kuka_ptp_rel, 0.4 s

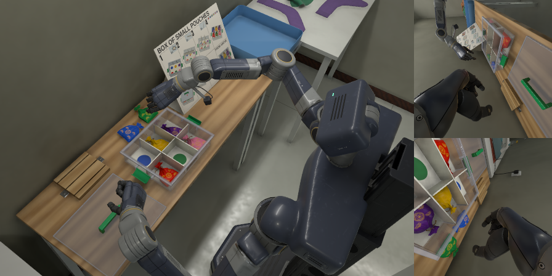R joints 23 99 -85 70 94 -47 -52, 660 -10 152, 64 -7 -77, 6 100 -4, 32, tips 15 15 124, 15 79 125, 6 44 75, -10 40 66, -21 39 60. L joints 71 59 -34 100 90 -89 -92, 495 359 192, 81 8 -58, -10 100 0, 24, tips 15 -20 124, 15 -74 126, 6 -43 74, -10 -40 66, -21 -39 60. Torso joints 426. Base. Camera 97 636 1086, 28 -54 -79, -83 -55 9

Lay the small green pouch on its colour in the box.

R: PTP_REL {A1 -8.78, A2 -7.34, A3 2.31, A4 -23.99, A5 4.44, A6 -1.56, A7 -22.53}
R: GRIP(32.3)
L: PTP_REL {A1 0.15, A2 -0.53, A3 -0.17, A4 0.19, A5 -0.19, A6 0.07, A7 -0.33}
L: GRIP(24.0)
SET_torso({t1 3.0})
